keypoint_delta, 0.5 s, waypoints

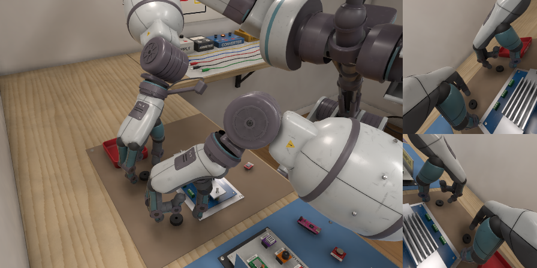R -125 439 491, -2 100 -2, -54 -3 -84, 35, tips 21 18 153, 22 92 154, 9 54 92. L -40 439 364, -3 100 -1, 99 3 17, 36, tips 20 -17 153, 22 -93 154, 9 -54 93. Camera 1322, 1 57 82, 100 -2 0

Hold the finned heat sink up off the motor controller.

R520449558497499498510501504t500506500i500500500m500500500 L514440547495500505511501491t501494500m500500500
